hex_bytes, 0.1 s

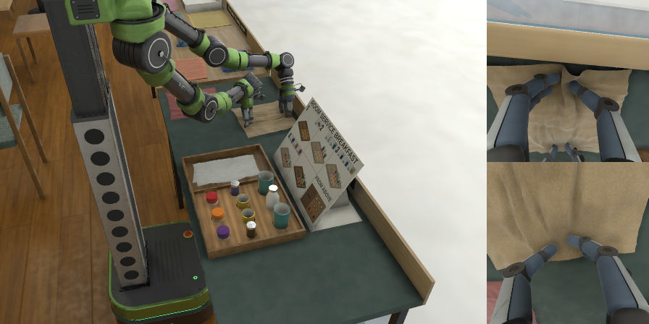R 6 1118 1662, 0 100 -1, 27 -1 -96, 26, tips 0 -25 146, 12 7 147, -12 30 146. L 190 1117 1723, 0 100 0, 27 0 -96, 18, tips 0 9 147, 12 -20 147, -12 -32 147. Base. Camera 1135, 0 63 77, 100 1 0

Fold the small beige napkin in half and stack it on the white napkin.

800800800800800800FFF80085E7CD8007B87D98007B47E68008027FB800800800FD68007F07FE800800800800800800800800800
